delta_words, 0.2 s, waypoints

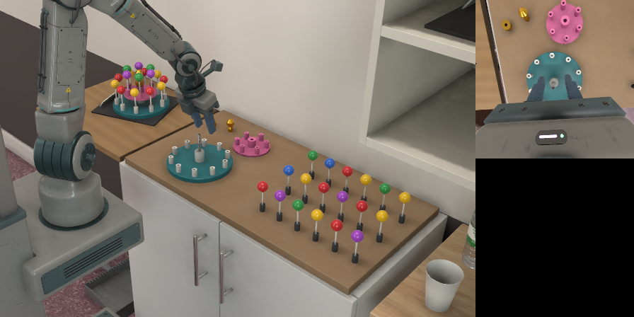R -79 836 1497, 20 95 22, 74 0 -68, 40. Base. Camera 976, 1 53 85, 100 -1 0

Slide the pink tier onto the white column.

R right 82 down 21 away 54 tipnear 8 tipleft 7 B500500500
